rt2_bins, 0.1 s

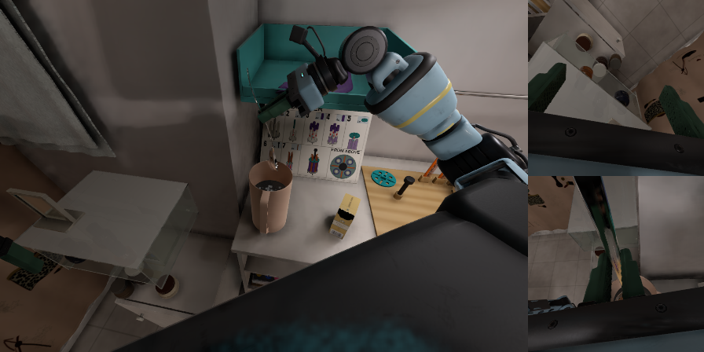R 476 -184 416, 33 74 -59, 92 -40 1, 12. L 368 348 281, 0 0 -100, 0 100 0, 110. Base. Camera 91 -30 642, 65 -26 -71, -37 -93 0

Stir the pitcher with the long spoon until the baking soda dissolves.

0 128 127 114 128 128 128 254 128 128 128 128 128 128 0 128 128 128
